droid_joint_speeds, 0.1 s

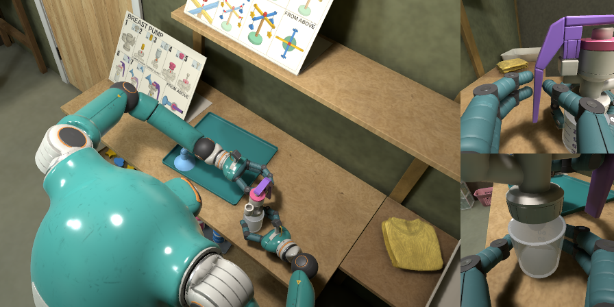R joints 5 39 -16 111 -81 50 -161, 362 -108 44, 28 91 -31, 96 -29 0, 55, tips 0 -36 145, 12 36 147, -12 37 146. L joints 72 42 -94 90 -140 -33 -71, 435 -93 124, 7 -100 -2, -99 -7 -11, 12, tips 0 16 145, 12 -13 147, -12 -13 146. Torso joints 475. Base. Camera -212 -392 1176, 51 35 -79, 62 -78 6

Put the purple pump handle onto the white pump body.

[0.00, 0.00, 0.00, 0.00, 0.00, 0.00, 0.00, 0.68, 0.000, 0.000, 0.000, 0.000, 0.000, 0.000, 0.000, 0.000, 0.000, 0.00, 0.00, 0.00, 0.00, 0.00, 0.00, 0.00, 0.84, 0.000, 0.000, 0.000, 0.000, 0.000, 0.000, 0.000, 0.000, 0.000, 0.000, 0.000, 0.000, 0.00]
